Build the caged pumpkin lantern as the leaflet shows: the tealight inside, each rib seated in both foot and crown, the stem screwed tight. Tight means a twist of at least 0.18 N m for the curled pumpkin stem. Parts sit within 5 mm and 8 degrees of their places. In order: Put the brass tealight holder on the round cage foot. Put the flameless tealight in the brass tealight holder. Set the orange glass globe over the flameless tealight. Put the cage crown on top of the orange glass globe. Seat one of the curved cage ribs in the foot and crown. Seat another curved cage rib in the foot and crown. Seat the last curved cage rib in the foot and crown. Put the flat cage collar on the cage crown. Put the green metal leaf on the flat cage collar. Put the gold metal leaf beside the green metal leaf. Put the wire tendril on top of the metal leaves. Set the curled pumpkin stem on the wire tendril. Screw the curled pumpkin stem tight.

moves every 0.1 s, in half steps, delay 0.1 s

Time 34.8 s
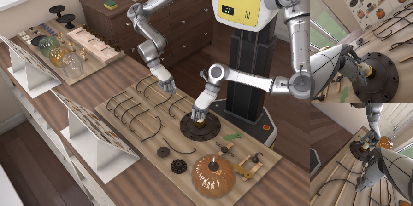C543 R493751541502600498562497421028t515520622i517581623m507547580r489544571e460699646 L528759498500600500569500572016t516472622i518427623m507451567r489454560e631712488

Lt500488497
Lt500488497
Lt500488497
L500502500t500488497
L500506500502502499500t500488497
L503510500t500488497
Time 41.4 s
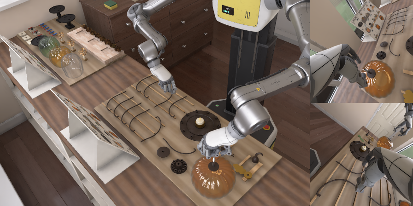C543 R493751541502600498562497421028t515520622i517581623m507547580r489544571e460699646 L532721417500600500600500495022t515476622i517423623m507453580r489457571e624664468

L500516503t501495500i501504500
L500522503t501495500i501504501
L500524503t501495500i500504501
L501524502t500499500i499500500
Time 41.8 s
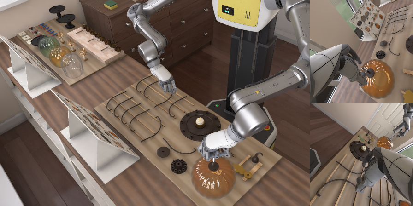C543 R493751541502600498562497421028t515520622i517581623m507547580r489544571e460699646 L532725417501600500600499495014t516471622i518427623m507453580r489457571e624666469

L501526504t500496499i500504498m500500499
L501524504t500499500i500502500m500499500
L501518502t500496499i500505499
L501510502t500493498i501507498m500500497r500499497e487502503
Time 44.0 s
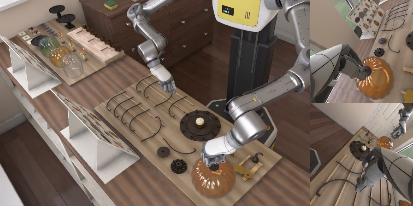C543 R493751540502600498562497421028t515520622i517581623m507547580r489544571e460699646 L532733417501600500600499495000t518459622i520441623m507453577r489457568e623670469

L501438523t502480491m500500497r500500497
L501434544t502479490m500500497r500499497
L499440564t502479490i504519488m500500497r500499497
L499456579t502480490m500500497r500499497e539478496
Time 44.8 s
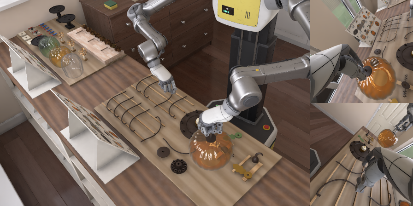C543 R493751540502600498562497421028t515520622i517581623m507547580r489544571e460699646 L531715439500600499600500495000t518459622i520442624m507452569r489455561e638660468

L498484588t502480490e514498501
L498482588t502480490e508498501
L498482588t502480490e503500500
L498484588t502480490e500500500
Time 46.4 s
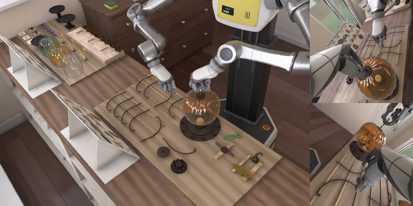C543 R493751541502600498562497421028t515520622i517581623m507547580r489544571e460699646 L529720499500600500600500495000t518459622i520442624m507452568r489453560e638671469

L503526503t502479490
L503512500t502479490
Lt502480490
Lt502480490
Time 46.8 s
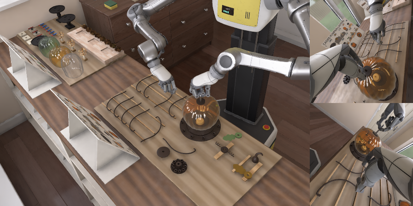C543 R493751541502600498562497421028t515520622i517581623m507547580r489544571e460699646 L529727499500600500600500495000t518459622i520442624m507452568r489453560e638676470

Lt502480490
Lt502480490
L500496503496500501500t502480490
L498498501493502504500t502480490
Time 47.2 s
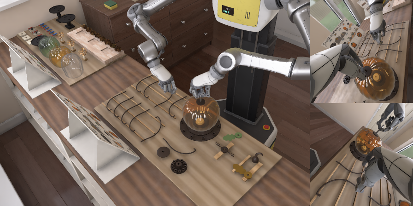C543 R493751541502600498562497421028t515520622i517581623m507547580r489544571e460699646 L529727499500600500600500495000t518459622i520442624m507452568r489453560e638676470

L497498500494502502500t502480490
L499498498496500501500t502480490
L500498500496500501500t502479490
Lt502479490
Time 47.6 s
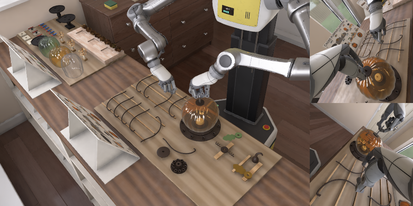C543 R493751541502600498562497421028t515520622i517581623m507547580r489544571e460699646 L528728498499600496600501494000t518459622i520442624m507452568r489453560e638677471

Lt502480490
L503494503t502480490
Lt502480490
L503498503t502480490
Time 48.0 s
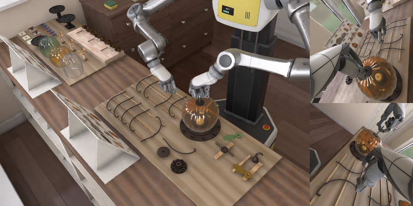C543 R493751541502600498562497421028t515520622i517581623m507547580r489544571e460699646 L528728498498600495600501494000t518459622i520442624m507452568r489453560e638677471

L503504503503500500500t502479490
L503508503t502479490
L503508503t502480490
L503508503500498500500t502480490
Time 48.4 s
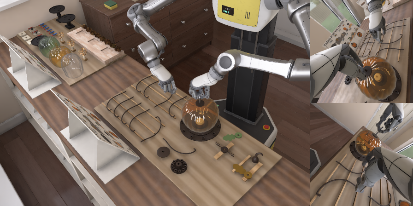C543 R493751541502600498562497421028t515520622i517581623m507547580r489544571e460699646 L528729499498600496600501494000t518459622i520442624m507452568r489453560e638678471

L501506502t502480490
L501502502500500500500t502479490
Lt502479490
Lt502480490i504519488
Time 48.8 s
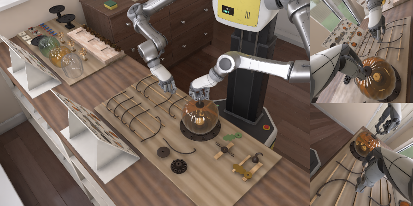C543 R493751541502600498562497421028t515520622i517581623m507547580r489544571e460699646 L528731499499600496600501494000t518459622i520441624m507452568r489453560e638680471

Lt502480490
Lt502480490
Lt502479490
L503502500t501484493i503514492
Lt500495498i501505498
Lt500501500i500499500
hold
Lt500501500
L501498502t500501500i500499500
L501494502t500503500i500497500
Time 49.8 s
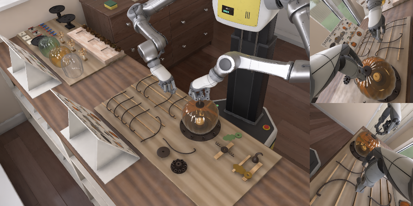C543 R493751541502600498562497421028t515520622i517581623m507547580r489544571e460699646 L528732499499600496600501494000t518461622i519439624m507452568r489453560e638680471

L501480502t499507500i499492500m500501503r500501503
L503464500t498510500i498489500m500502507r500501505
L502450499t498511500i498489500m500502508r500501506
L498446494t499507500m499501507r500501506
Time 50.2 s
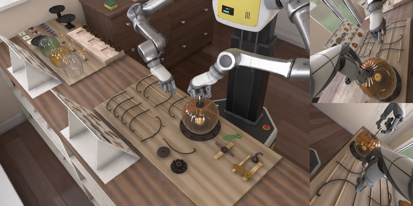C543 R493751541502600498562497421028t515520622i517581623m507547580r489544571e460699646 L528727499499600496600501495011t517469622i518430624m507453573r489454564e638678471

L487464475500496500500m499499505r500501505
L476490453500494500500m500499504r500502504e483480496
L467518433502492499500
L463538422502490499500r500501502
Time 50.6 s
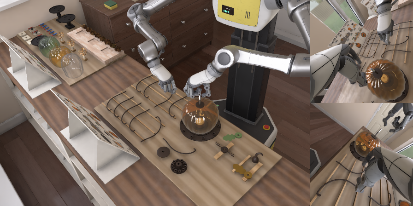C543 R493751541502600498562497421028t515520622i517581623m507547580r489544571e460699646 L524721491499600496600501497018t516474622i517425624m507453579r489456570e636672469

L460548419501490502500
L460550419500490503500
L460552419498490501500
L460552419498490501500
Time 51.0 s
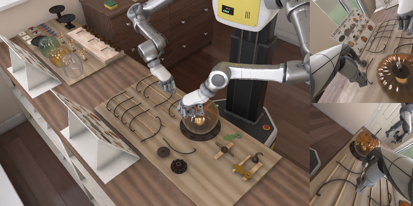C543 R493751541502600498562497421028t515520622i517581623m507547580r489544571e460699646 L515732473500600498600500505018t516474622i517425624m507453580r489457572e630675470

L460552419498490501500
L460554419498490501500
L461556420498490501500
L464560426498490501500
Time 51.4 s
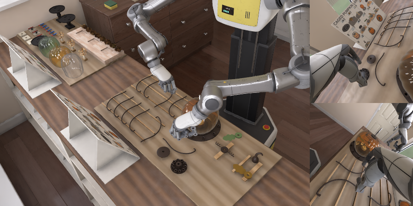C543 R493751541502600498562498421028t515520622i517581623m507547580r489544571e460699646 L506744455500600499599500512018t516474622i517425624m507453580r489457572e619679473

L471568441498492501500e431524527
L478572456498494501500
L488558473497496503500
L498540491
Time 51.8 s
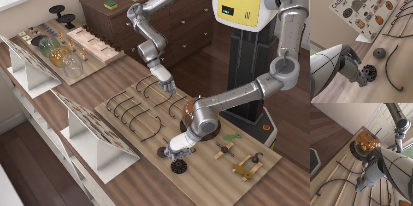C543 R493751541502600498562497421028t515520622i517581623m507547580r489544571e460699646 L500759443500600501599500517018t516474622i517425624m507453580r489457572e604684478

L503520500
L504506502
hold
hold
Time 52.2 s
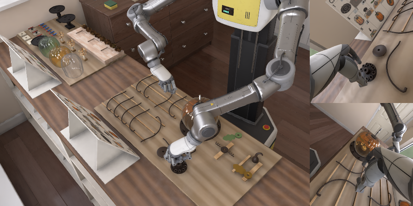C543 R493751541502600498562497421028t515520622i517581623m507547580r489544571e460699646 L499763442500600499598501517018t516474622i517425624m507453580r489457572e602687480

L501506502
L501512502
L501522502499498498500
L501528502
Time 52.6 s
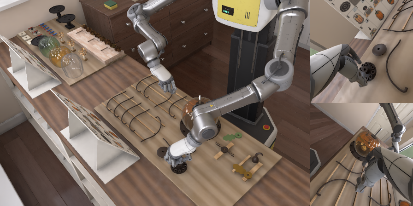C543 R493751541502600498562497421028t515520622i517581623m507547580r489544571e460699646 L499765442500600499598500518018t516474622i517425624m507453580r489457572e601688481

L501524502
L501514502498500501500
L503506503
hold
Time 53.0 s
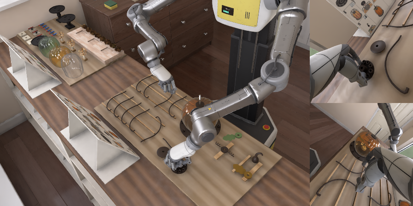C543 R493751541502600498562497421028t515520622i517581623m507547580r489544571e460699646 L499771442500600499598500518018t516474622i517425624m507453580r489457572e599691483

L504496502
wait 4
L504496502
hold
hold
hold
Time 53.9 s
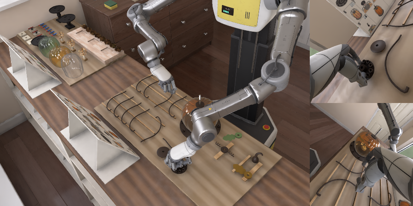C543 R493751541502600498562497421028t515520622i517581623m507547580r489544571e460699646 L499770441500600498598500518018t516474622i517425624m507453580r489457572e599691483

Lt501497500i501504500
Lt501495500i501506500
hold
Lt501495500i501506500
Lt501495500i500501499
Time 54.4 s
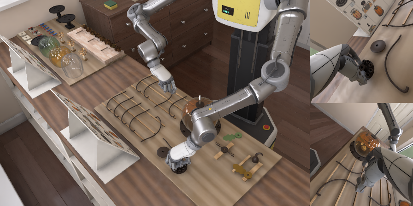C543 R493751541502600498562497421028t515520622i517581623m507547580r489544571e460699646 L499770441500600498598500518011t516469622i518430624m507453580r489457572e599691483

Lt501495500
Lt500497499i500505498r500500499
Lt500493497i501511496m500500497r500500497
Lt501489496i503516494
Lt501487496m500500496r500500497
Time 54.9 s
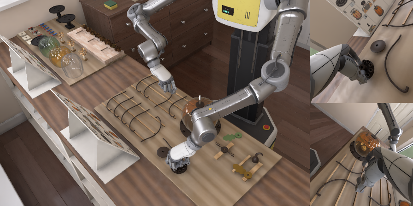C543 R493751541502600498562497421028t515520622i517581623m507547580r489544571e460699646 L499771441500600498598500518008t517467622i518432624m507453578r489456570e599691483

L503488503t501487496m500500497r500500497
L504472505t501487496m500500497r500500497
L508450509500504500500t501487496m500500497r500500497
L514430520502508499500t501487496m500500497r500499497
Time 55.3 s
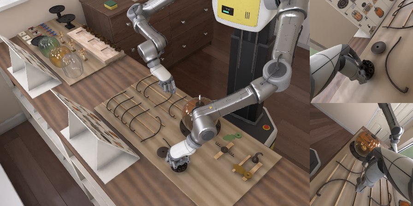C543 R493751541502600498562497421028t515520622i517581623m507547580r489544571e460699646 L499767442500600498598500518008t517467622i519433624m507453574r489456566e600690482

L523418536503518497500t501487496m500500497r500499497e537454469
L531418555505528496500t501487496m500500497r500499497e541448468
L538426567503536495500t501487496m500500497r500499497e542452472
L544432573505540493500t501487496m500500497
